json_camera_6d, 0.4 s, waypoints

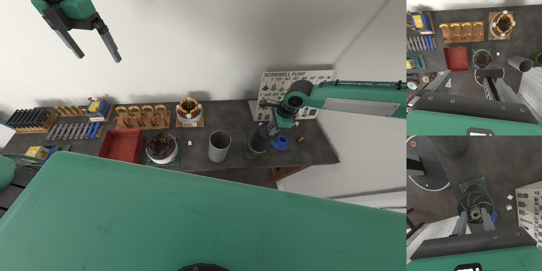R 313 -28 623, 0 51 86, 8 -86 51, 33. L -307 -234 393, 0 50 86, 98 15 -9, 110. Base. Camera 748, 0 -50 -86
{"right": {"position": [0.313, -0.028, 0.623], "rotation": [-0.997, -0.068, 0.043, 0.081, -0.857, 0.509], "gripper": 0.033}, "left": {"position": [-0.307, -0.234, 0.393], "rotation": [0.176, -0.851, 0.495, 0.984, 0.151, -0.091], "gripper": 0.110}, "base": [0.000, 0.000, 0.000]}

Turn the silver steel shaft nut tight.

{"right": {"position": [0.312, -0.029, 0.624], "rotation": [-0.914, 0.351, -0.201, -0.405, -0.785, 0.469], "gripper": 0.033}, "left": {"position": [-0.307, -0.234, 0.394], "rotation": [0.176, -0.851, 0.495, 0.984, 0.151, -0.090], "gripper": 0.110}, "base": [0.000, 0.000, 0.000]}
